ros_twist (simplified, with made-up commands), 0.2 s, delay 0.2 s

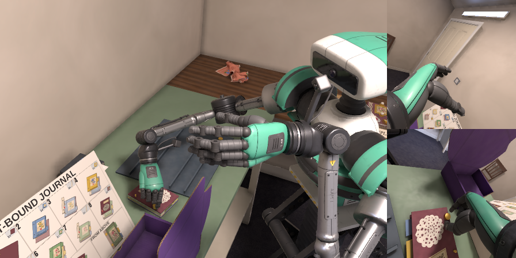R 517 -202 53, 1 0 -100, 1 100 0, 16, tips 15 25 124, 15 69 126, 6 44 71, -10 41 64, -21 39 59. L 500 179 610, 73 -67 -11, -68 -70 -22, 96, tips 15 12 123, 21 -106 124, 4 -106 125, -13 -107 122, -28 -104 102. Base. Camera 708 705 979, -27 -79 -56, -96 28 6

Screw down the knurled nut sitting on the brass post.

right_twist: {linear: {x: -0.002, y: 0.005, z: -0.004}, angular: {x: 0.02, y: 0.01, z: 0.69}}
right_gripper: {position: 0.015}
right_thumb: {thumb_x: 0.000, thumb_y: 0.000, thumb_z: 0.000}
right_index: {index_x: 0.000, index_y: 0.000, index_z: 0.000}
right_middle: {middle_x: 0.000, middle_y: -0.001, middle_z: 0.005}
right_ring: {ring_x: 0.000, ring_y: 0.000, ring_z: 0.000}
right_little: {little_x: 0.000, little_y: 0.000, little_z: 0.000}
left_twist: {linear: {x: 0.000, y: 0.000, z: 0.000}, angular: {x: 0.00, y: 0.00, z: 0.00}}
left_gripper: {position: 0.096}
left_thumb: {thumb_x: 0.000, thumb_y: 0.000, thumb_z: 0.000}
left_index: {index_x: 0.000, index_y: 0.000, index_z: 0.000}
left_middle: {middle_x: 0.000, middle_y: 0.000, middle_z: 0.000}
left_ring: {ring_x: 0.000, ring_y: 0.000, ring_z: 0.000}
left_little: {little_x: 0.000, little_y: 0.000, little_z: 0.000}
cmd_vel: {linear: {x: 0.000, y: 0.000}, angular: {z: 0.00}}
